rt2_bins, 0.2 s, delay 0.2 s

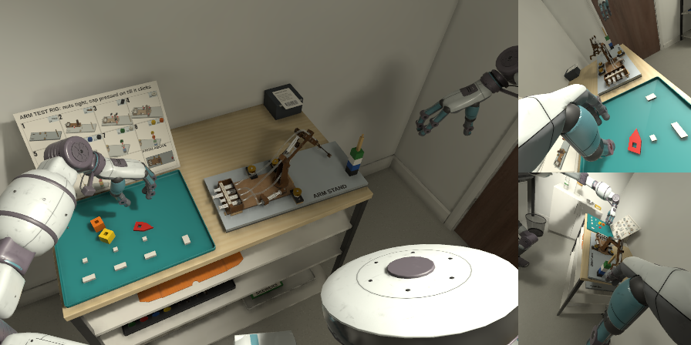R 805 -449 222, 0 1 -100, 9 100 1, 119, tips 21 -14 152, 30 130 154, 6 130 155. L 701 496 104, 0 -1 -100, -50 86 -1, 42, tips 21 -27 153, 34 -90 154, 9 -89 154. Base. Camera -36 240 1015, 66 -9 -75, -10 -99 4

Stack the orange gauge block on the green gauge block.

0 128 128 128 128 128 128 0 128 128 128 128 128 128 128 128 128 121 153 124 128 128 131 165 128 128 128 128 128 128 128 128 128 128 128 128
